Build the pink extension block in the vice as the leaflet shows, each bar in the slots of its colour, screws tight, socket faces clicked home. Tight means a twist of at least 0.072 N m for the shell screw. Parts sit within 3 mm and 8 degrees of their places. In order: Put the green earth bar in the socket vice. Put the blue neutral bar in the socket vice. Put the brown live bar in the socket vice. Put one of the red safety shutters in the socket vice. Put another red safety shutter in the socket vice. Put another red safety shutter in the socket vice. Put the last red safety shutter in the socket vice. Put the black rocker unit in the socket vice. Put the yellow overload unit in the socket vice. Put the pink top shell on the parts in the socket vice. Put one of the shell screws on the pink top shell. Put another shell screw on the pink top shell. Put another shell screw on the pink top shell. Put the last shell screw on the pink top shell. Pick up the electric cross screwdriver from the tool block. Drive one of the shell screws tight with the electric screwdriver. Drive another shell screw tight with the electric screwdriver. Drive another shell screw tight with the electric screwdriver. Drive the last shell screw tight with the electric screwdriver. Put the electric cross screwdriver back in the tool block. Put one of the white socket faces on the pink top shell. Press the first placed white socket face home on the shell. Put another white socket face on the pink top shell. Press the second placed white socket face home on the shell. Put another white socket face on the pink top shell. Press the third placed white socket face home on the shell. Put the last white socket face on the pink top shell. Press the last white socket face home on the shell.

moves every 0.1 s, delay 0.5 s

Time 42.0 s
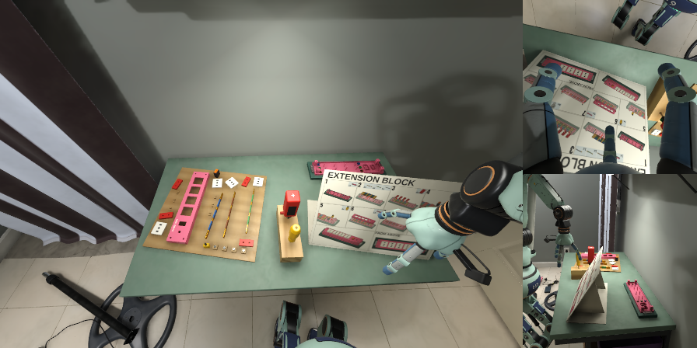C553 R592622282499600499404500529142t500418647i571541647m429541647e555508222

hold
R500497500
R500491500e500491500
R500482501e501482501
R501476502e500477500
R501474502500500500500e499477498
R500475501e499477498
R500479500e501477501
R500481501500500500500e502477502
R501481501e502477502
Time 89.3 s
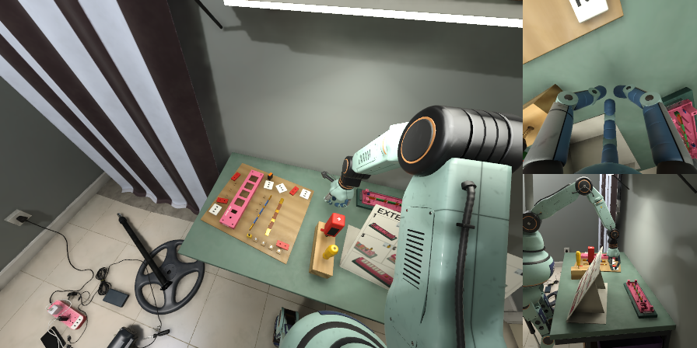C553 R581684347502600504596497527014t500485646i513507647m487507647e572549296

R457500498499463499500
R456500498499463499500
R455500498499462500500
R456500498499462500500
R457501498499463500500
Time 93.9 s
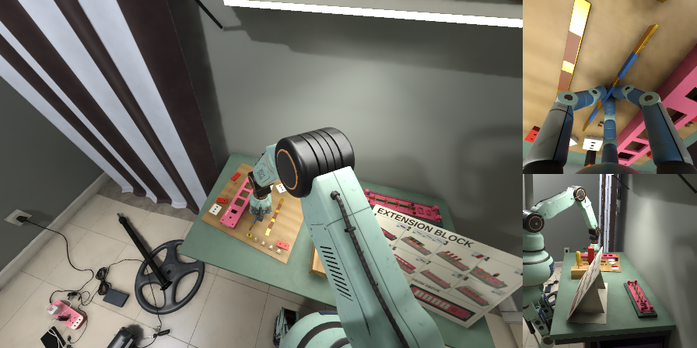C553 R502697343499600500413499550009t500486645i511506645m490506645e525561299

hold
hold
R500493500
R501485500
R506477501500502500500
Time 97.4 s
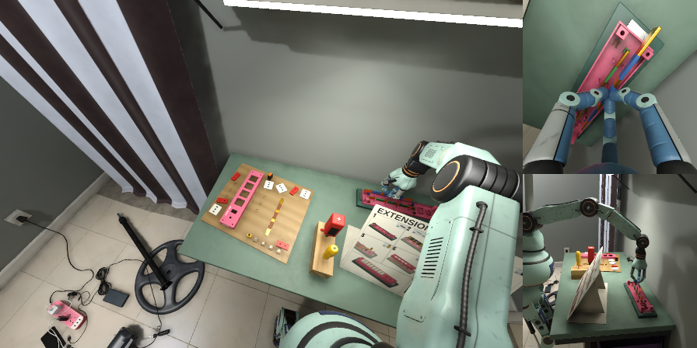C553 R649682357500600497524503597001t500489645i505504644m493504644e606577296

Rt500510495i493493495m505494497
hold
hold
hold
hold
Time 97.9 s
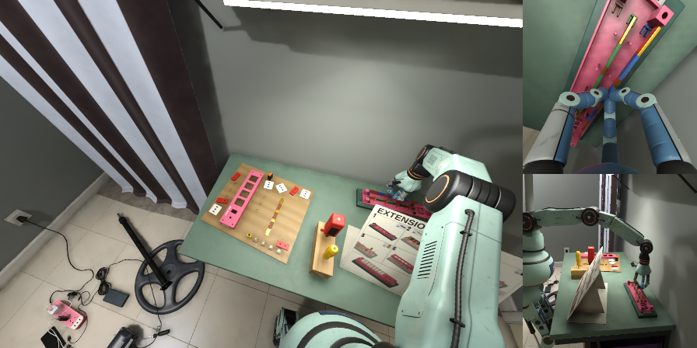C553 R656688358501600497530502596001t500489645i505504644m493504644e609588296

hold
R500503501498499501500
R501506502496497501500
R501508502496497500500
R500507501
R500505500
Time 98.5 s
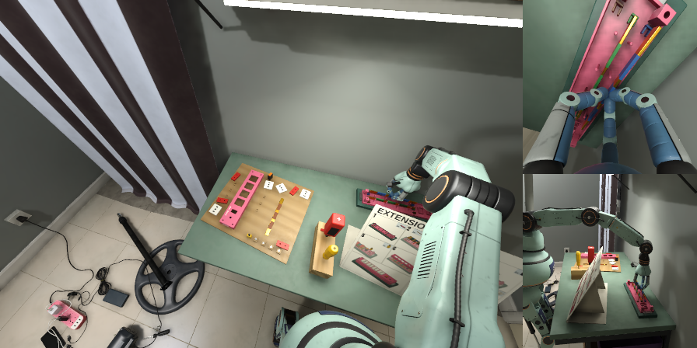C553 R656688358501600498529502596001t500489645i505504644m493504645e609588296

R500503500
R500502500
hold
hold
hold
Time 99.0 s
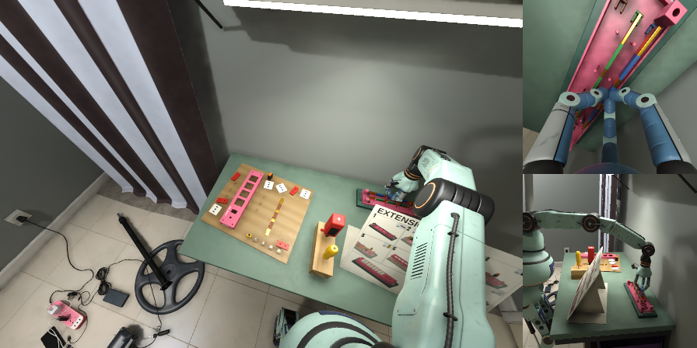C553 R656691358501600493526507596001t500489645i505504644m493504645e609596297

hold
hold
hold
Rt500506497i496496497m503497498
Rt500499500i499500500m501500500
Rt500498500i502501500m498501500
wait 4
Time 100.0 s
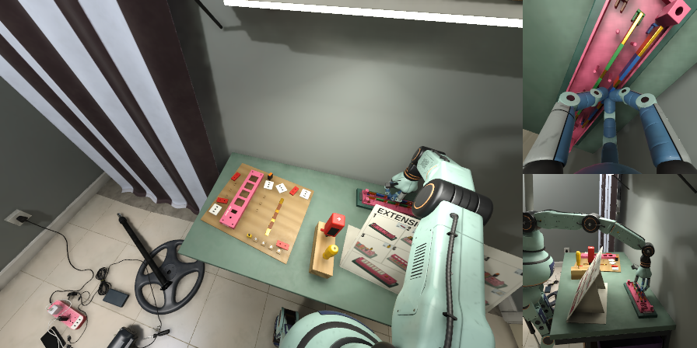C553 R656692358501600493526506596002t500488646i505504644m493504645e609597297

Rt500498500i502501500m498501500
R500500499
hold
Ri503501501m497501501
Ri504501501m497501501
Rm498501501
Ri502501502
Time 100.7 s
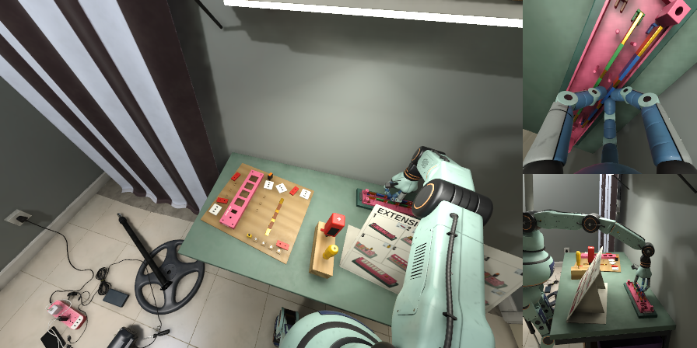C553 R656692358501600493526506596007t500485646i508506644m490505645e609597297

Ri501501501
Rm499501501
R500498500
R500494500
R500489500t500500501
R500485500t500499501i501500501m499501500
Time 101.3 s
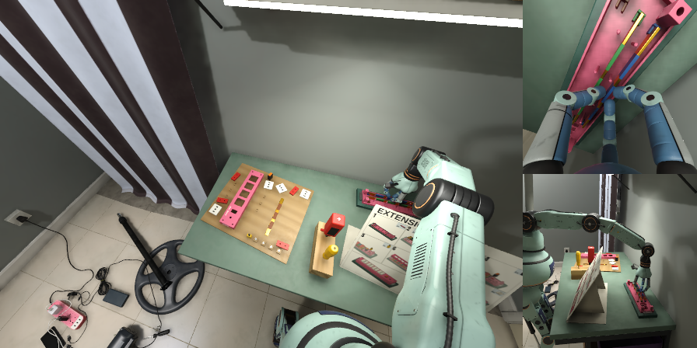C553 R656692358501600493526506596013t500484646i512507645m487507646e609596297

R500485500i502500501
R500489500
R500495500
Ri501501500
hold
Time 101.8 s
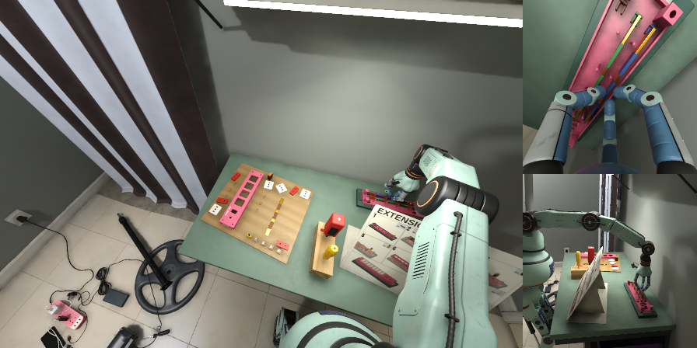C553 R656689358501600493526506596014t500484646i512508646m487507646e609594297

hold
Rt500497501i503502501m497502501
Rt500481505i516509505m483510505
Rt500459506i536521506m463521506
Rt500446501i549528501m451528501
Rt500452495i543525495m458524495
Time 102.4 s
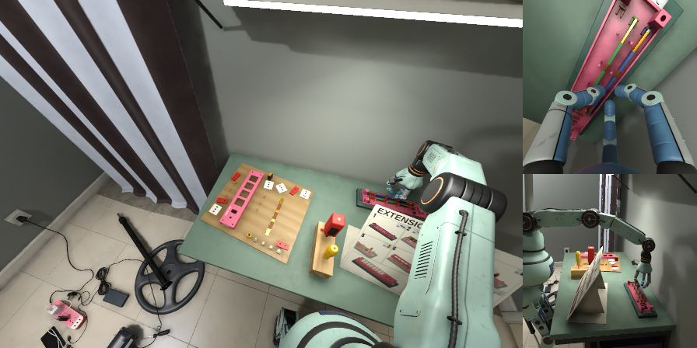C553 R656685358501600493526506596017t500484647i515508646m486508646e609590296

hold
hold
hold
hold
hold
R493500501500503500500
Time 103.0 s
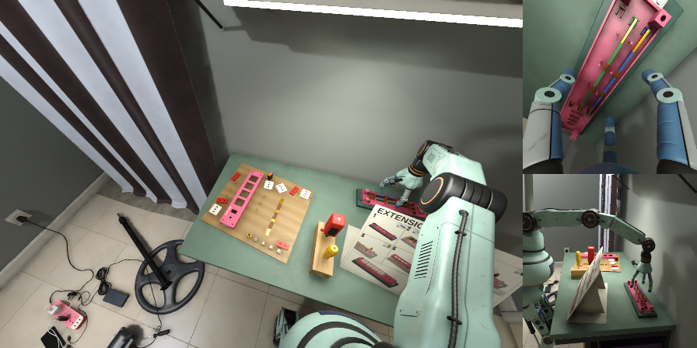C553 R656685358501600493526506596122t500430651i559534651m441534651e609590296

R484500503500506500500
R468500506500510500500
R455500509501515500500
R444499511501519499500
R440500511501521499500
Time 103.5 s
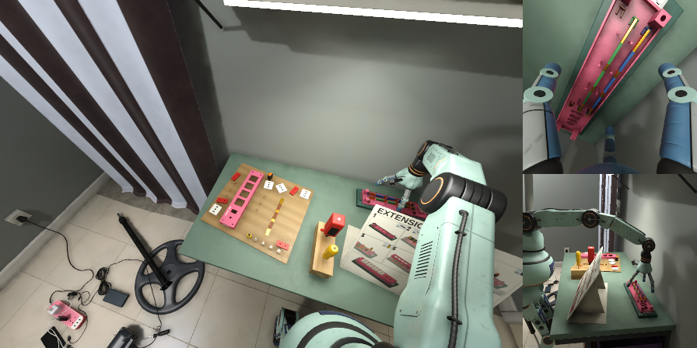C553 R656685358501600493526506596142t500418647i571541646m430541646e609590296

R437500510501522499500
R436500508501522500500
R435500506501522500500
R437501503501522500500
R437500501501523500500
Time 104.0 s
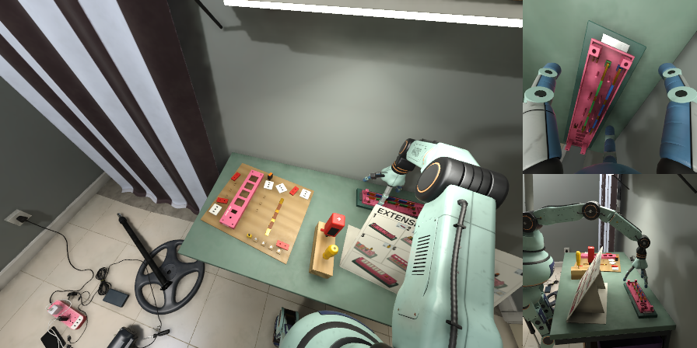C553 R637685362500600494548505588142t500418647i571541646m430541646e600579300

R437500497501523500500t500506500i495497500m506497500
R438501493501522500500t500512500i489494500m511494500
R437501489501523500500t500512500i490494500m511494500
R437501485501523500500t500509500i490494500m510494500
R440502481501522501500t500506500i490494500m510494500
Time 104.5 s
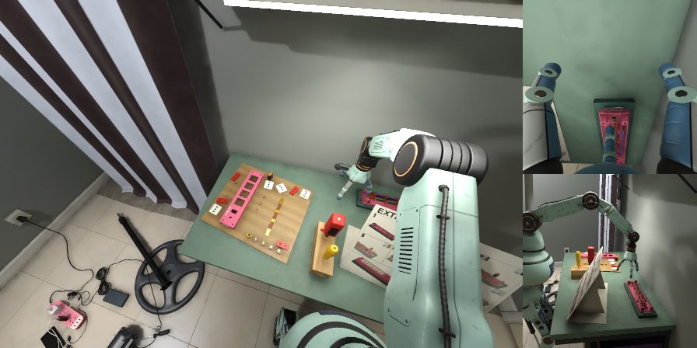C553 R603685366500600496579502561142t500418647i571541646m430541646e582568304

R440502476501523501500t500505500i490494500m510494500
R443502472501522501500t500506500i490494500m510494500
R443502470501522501500t500507500i490494500m510494500
R444502470501522500500t500508500i490494500m510494500
R449502472500520500500t500508499i490494499m510494497
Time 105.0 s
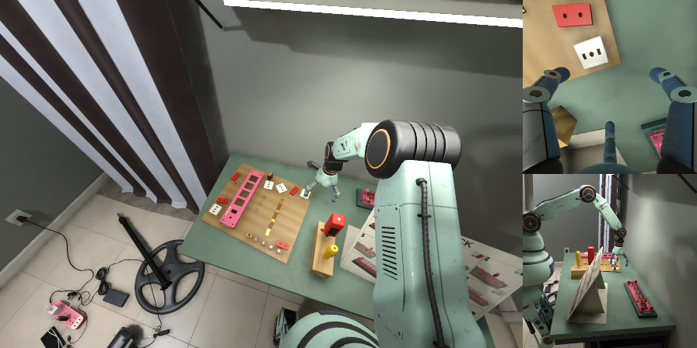C553 R569685361501600498598500522121t500431647i560535647m441534647e564559303

R455502476500517501500t500509500i490494495m510494494
R465507481500514501500t500509500i490494491m510494490
R474512485500510501500t500509500i488493487m511494488
R486513492500505501500t500511496i490494490m510494491
R496511498t500512491i490495494m509495495
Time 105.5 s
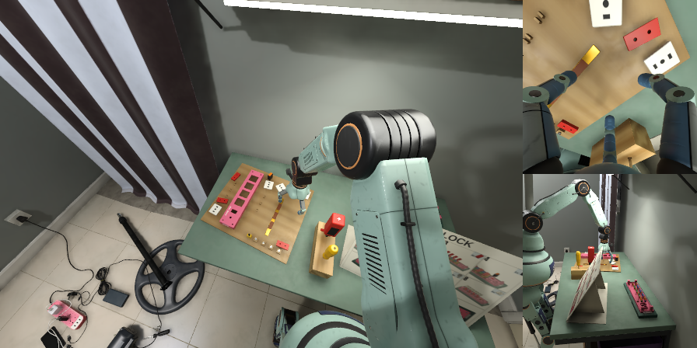C553 R537686346501600500598499480092t500440647i545526647m456525647e546551299

R500506500t500512489i497499498m503499499
Rt500512490i496498500m504498500
R500500500t500510493
Rt500508497
Rt500504500
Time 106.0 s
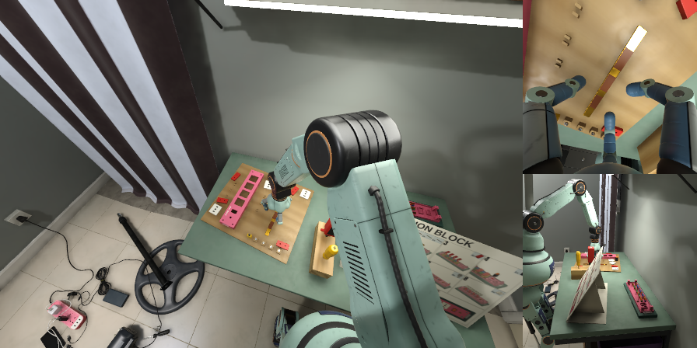C553 R520691337500600500591500459056t500454646i528516634m473515634e535551297

Rt500496502i496497498m504498498
Rt500495501i499499500m500499500
Rt500503499m499500500
Rm498501501
hold
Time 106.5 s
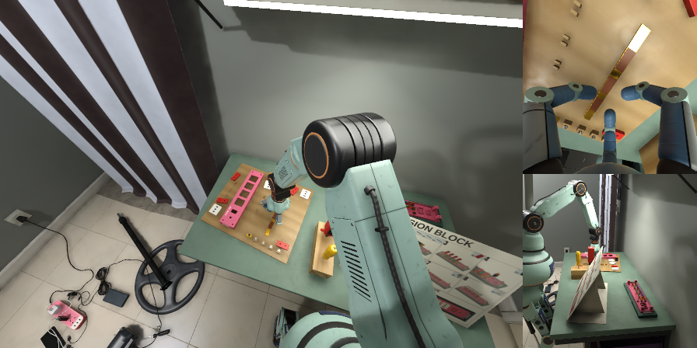C553 R520692337500600500591500459036t500472633i522513633m479512633e535553298

hold
hold
hold
hold
hold
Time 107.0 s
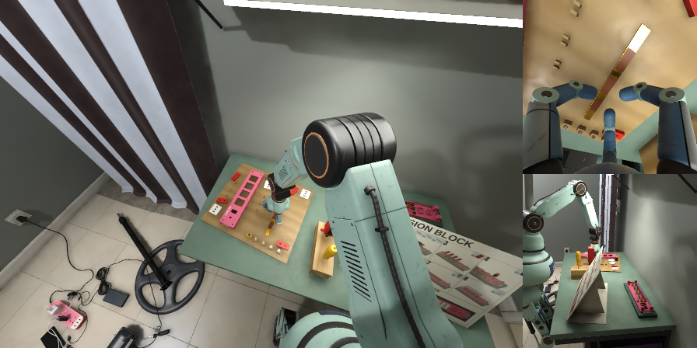C553 R520692337500600500591500459033t500474633i520512633m479512632e535553298

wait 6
R501505500
R501510500500501500500
R501513501
R501513501
R501511500
R500508500
R500507500
R500506500
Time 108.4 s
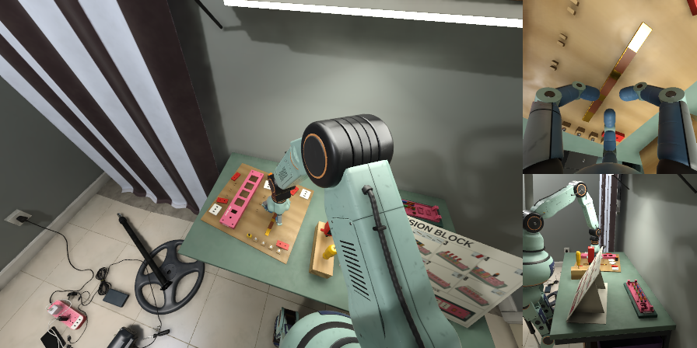C553 R520694337500600500591500459032t500476633i520512633m479512633e535554299

hold
hold
hold
hold
R500501500
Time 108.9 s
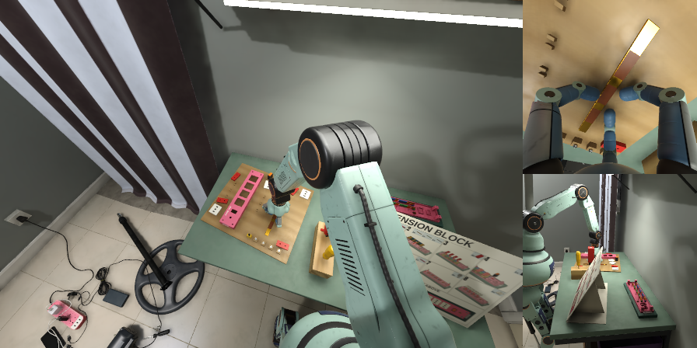C553 R521700337500600500591500458032t500476633i520512633m479512633e534559301

hold
R500501500
R500501500
R500501500
R500501500t500505500i495497500m504498500
hold
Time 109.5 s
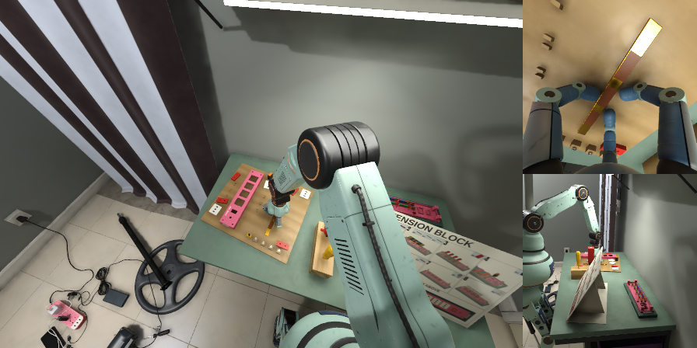C553 R521701337500600500591500458032t500476633i520512633m479512633e534559301

Rm504498500
Rt500504500i495497500m504498500
Rt500498500i495497500m504498500
Ri495497500m504497500
Ri495497499m504497500
Ri495497499m504497500
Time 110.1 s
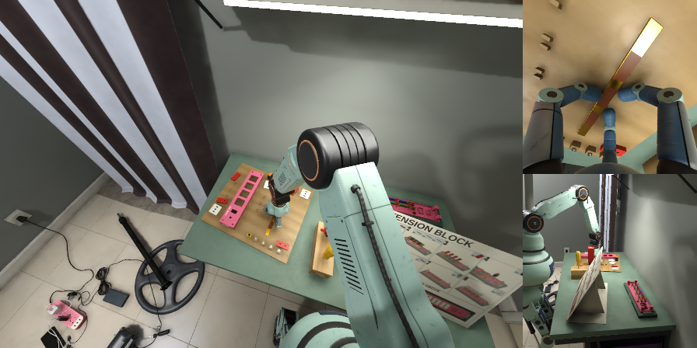C553 R521701337500600500591500458026t500479633i518510633m481511633e534560302

Ri495497500m505498500
R500501500m505498500
Ri495497500m505498500
Ri495497500m505497500
Ri496497499m505497499
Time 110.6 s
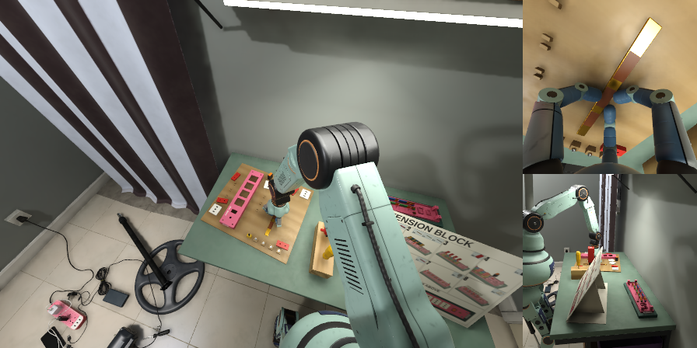C553 R521701337500600500591500458018t500478633i512507633m486508633e534560302

Rt500504499i498498498m502499498
Rt500506498i496497496m504497496
R499501500i495497495
hold
Rm504496496
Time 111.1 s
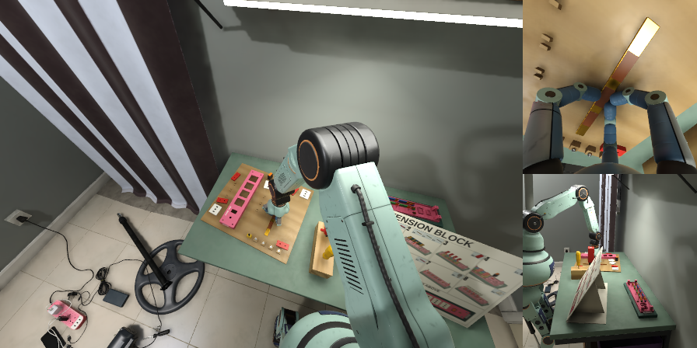C553 R521701337500600501591500458011t500477633i507505634m492505633e534560302

hold
hold
R500498500
R500495500
R500493500
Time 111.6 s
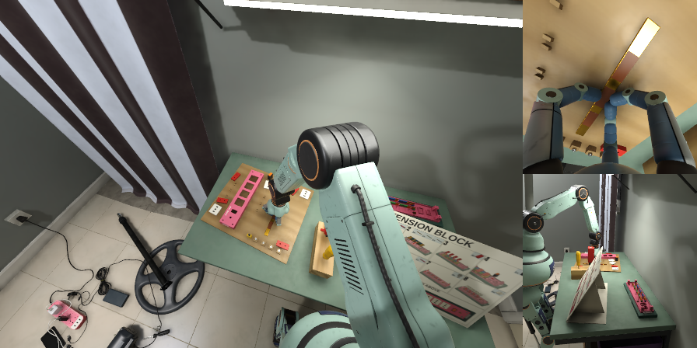C553 R520701337500600501591501458010t500478633i506505633m493505633e534560302

R500492500
hold
hold
hold
R500499500
Rt500506497i494496496m505497496
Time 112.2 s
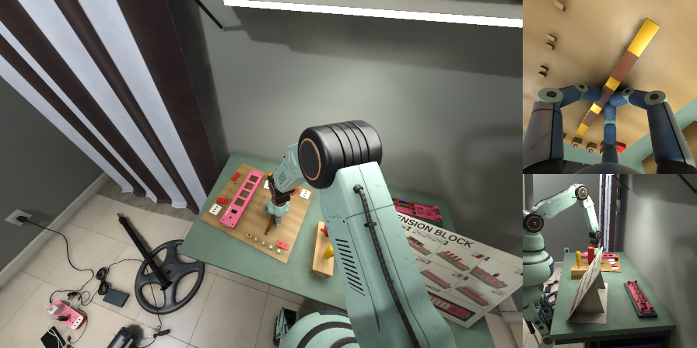C553 R521699337500600501591500458009t500478634i506504633m493505633e534558301

Rt500509495i491494493m508495493
Rt500510494i490494492m510494492
Rt500511494i489493492m511494492
hold
hold
hold
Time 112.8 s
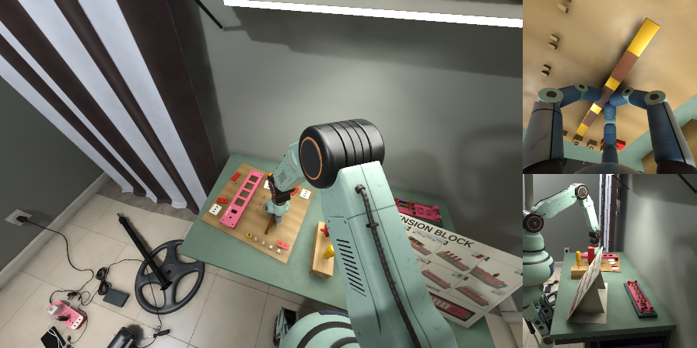C553 R521698337500600500591500458009t500478634i506504633m493504633e534557300

hold
hold
hold
hold
hold
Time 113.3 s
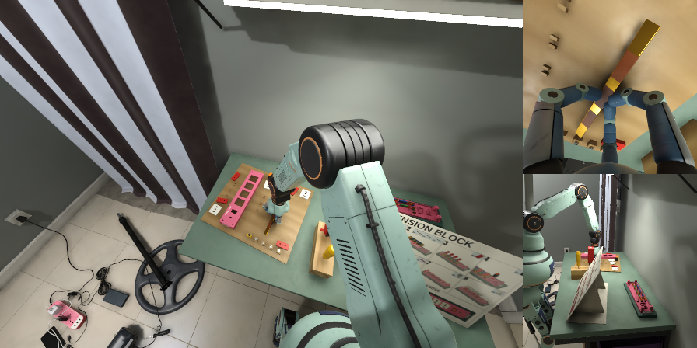C553 R521698337500600500591500458007t500479635i505503632m494503631e534557300

Rt500514491i487492489m513493490
Rt500514490i486492488m514492489
hold
hold
hold
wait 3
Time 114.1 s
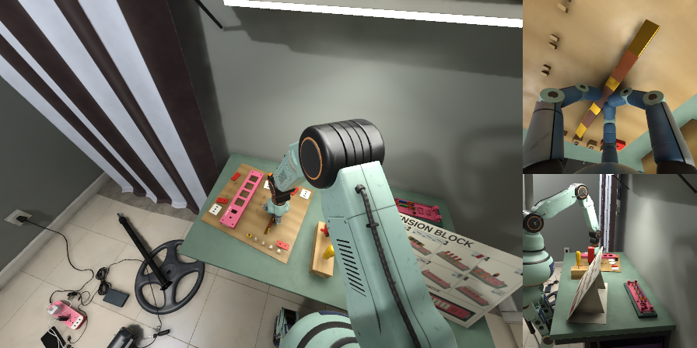C553 R521698337500600500591500458006t500479635i505503632m494503631e534557300

hold
hold
hold
Rt500517488i483491485m516491486
Rt500517487m517491485
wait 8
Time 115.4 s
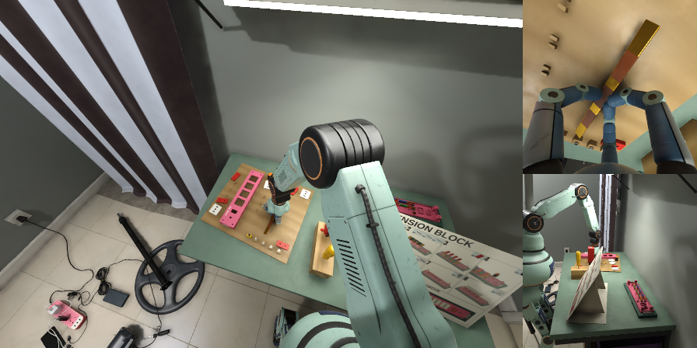C553 R521698337500600500591500458006t500479635i505502631m494502631e534557300

hold
Rt500519485i481490482m519490483
Rt500520485i480489481m519490482
hold
Rt500520484
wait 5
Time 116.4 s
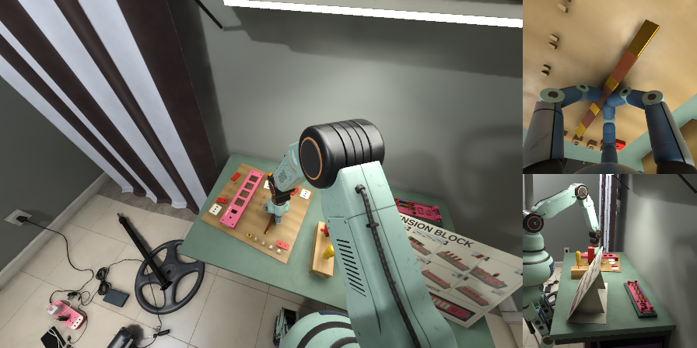C553 R521698337500600500591500458005t500479636i505502631m494502631e534557300

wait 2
Rt500523480i477488476m522489477
Rt500524480i477488475m523488476
Ri476488475
Rt500524479
Rt500522482i474489475m526490476
hold
Rm526489475
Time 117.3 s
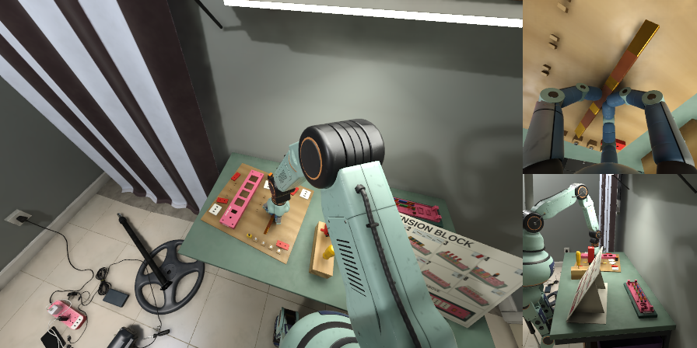C553 R521698337500600500591500458005t500479636i505501631m494501631e534557300

Ri474488472
Rm526488473
hold
hold
Rt500517486i477489477m523490478
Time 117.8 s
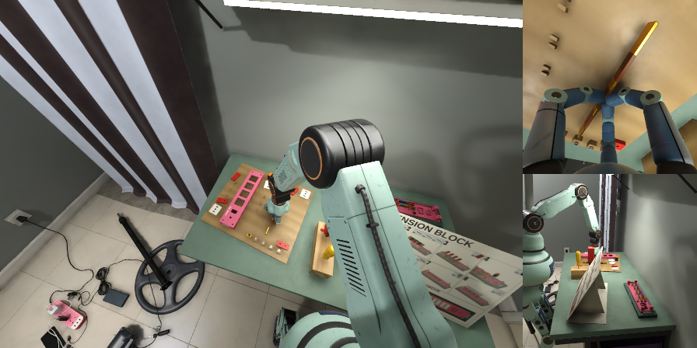C553 R521698337500600500591500458001t500485633i504500632m494500632e534557300

Rt500514489i481491483m519492484
Rt500510492i485493488m515494489
Rt500509494i487495491m513495491
Rt500507494i489496492m511496492
Rt500506495i490496493m510497493
Rt500506496i491497494m509497494
Rt500505497m509498495
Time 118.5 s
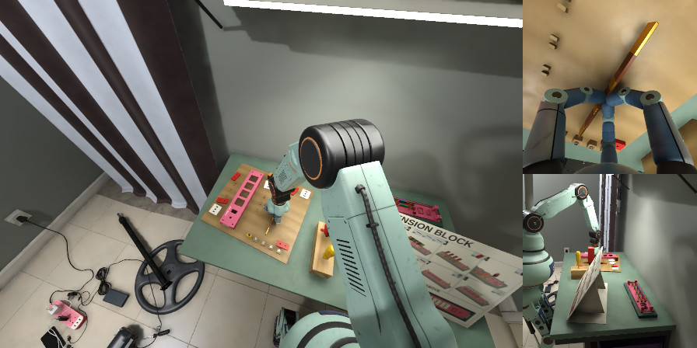C553 R521698337500600500591500458001t500485633i504500632m495500632e534557300

Ri492497495m508498495
Rt500504497i492498495
R500500500499500499500m508498495
R500501500497500496500
R499502501496500493500t500503498
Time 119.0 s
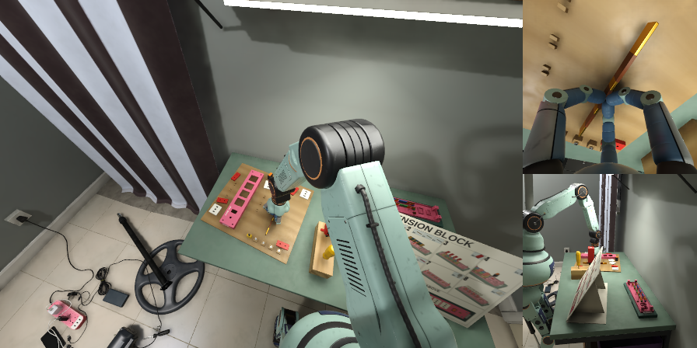C553 R521698337500600500591500458001t500485633i505500633m494501633e534557300

R498503501496500492500m507498495
R499503501497500492500
R500503500498500495500i493497495
R500503500
hold
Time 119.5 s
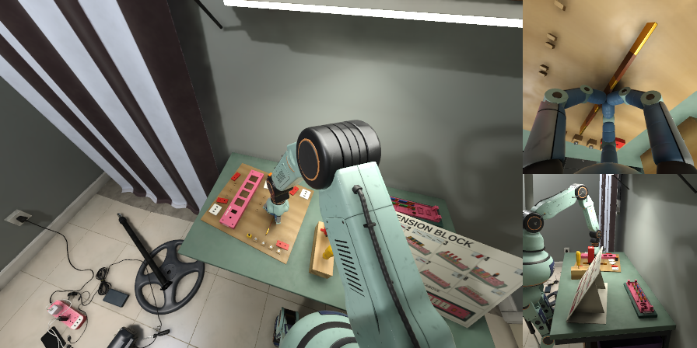C553 R521698337504600498591496458001t500485632i505501634m494501633e533558301

Rm507498496
Rt500502500i496499497m504500497
Ri502503499m499503499
Rt500501501i506505499m495505500
Rt500501501
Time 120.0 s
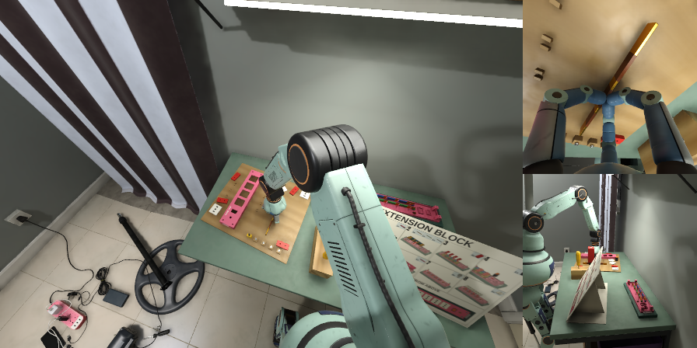C553 R520698337512599494590486459001t500485631i505501633m494501633e530561301

Rt500501501i505503500
Rt500497501i506503500m495503500
hold
hold
hold
